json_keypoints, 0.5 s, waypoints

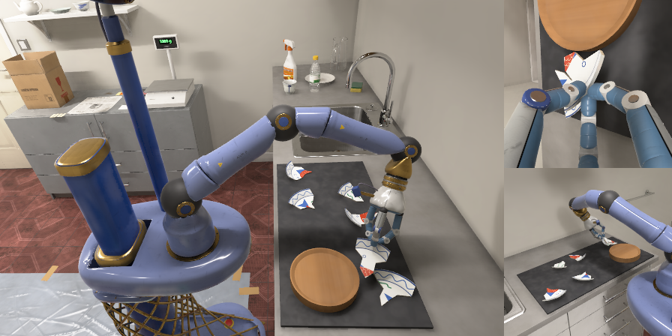R 579 -47 103, -30 -47 -83, 44 71 -56, 2, tips 0 -11 147, 6 5 145, -7 5 145. Base. Camera 325 -633 767, -9 81 -57, 100 5 -7
{"arm": {"points": [615.0, 9.7, 202.2, 574.2, -54.6, 108.8, 583.6, -39.3, 96.7], "thumb": [0.0, -10.7, 146.7], "index": [5.7, 4.8, 145.5], "middle": [-6.7, 4.8, 144.7]}, "base": [0.0, 0.0, 0.000]}

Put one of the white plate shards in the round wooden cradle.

{"arm": {"points": [580.4, -110.6, 199.7, 501.4, -118.4, 109.2, 517.2, -115.6, 97.3], "thumb": [0.0, -1.8, 142.7], "index": [-1.3, -1.2, 141.5], "middle": [-0.7, 0.3, 141.0]}}
